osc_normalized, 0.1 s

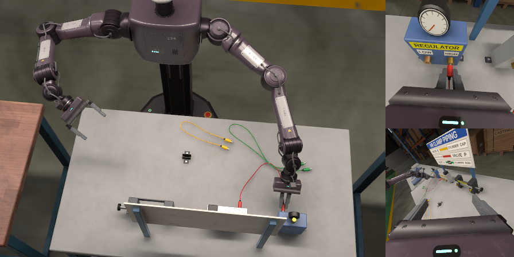R 503 -246 325, 45 81 -39, 73 -58 -36, 110. L 679 561 63, 67 -2 -75, -3 -100 0, 13. Base. Camera 1276 247 1954, -44 -5 -90, -10 100 -1

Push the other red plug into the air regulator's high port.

[0.002, -0.002, -0.002, 0.000, 0.000, 0.000, -1.00, 0.005, -0.002, -0.002, 0.000, -0.005, 0.003, 0.99, -0.002, 0.000, 0.001]
